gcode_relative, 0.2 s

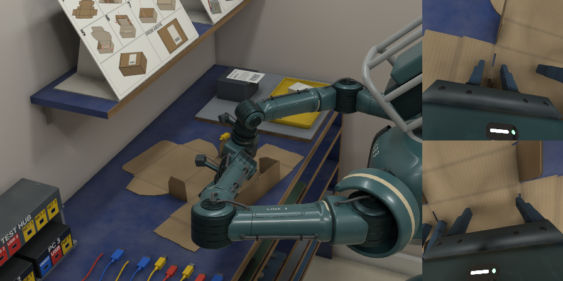R 551 27 849, 27 1 -96, 4 -100 0, 97. L 527 183 840, 59 2 -81, 4 -100 1, 36. Base. Camera -375 1181 1851, 56 -64 -52, -77 -64 -4

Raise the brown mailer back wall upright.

T1 G91 G1 X3.0 Y-6.5 Z27.3 A0.0 B0.4 C-0.2 S94.1
